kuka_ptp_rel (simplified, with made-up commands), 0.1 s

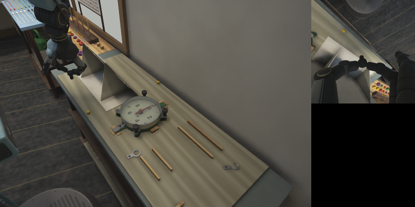R joints 3 23 33 138 -8 15 -96, 443 245 204, 1 21 -98, -64 75 15, 18, tips 0 -23 159, 30 98 175, 0 18 160, -30 94 177. Torso joints 633. Camera 268 -573 722, 46 56 -69, 78 -63 1

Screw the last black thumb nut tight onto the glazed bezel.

PTP_REL {A1 3.97, A2 -0.89, A3 2.57, A4 0.51, A5 0.60, A6 1.34, A7 -3.19}
GRIP(3.2)
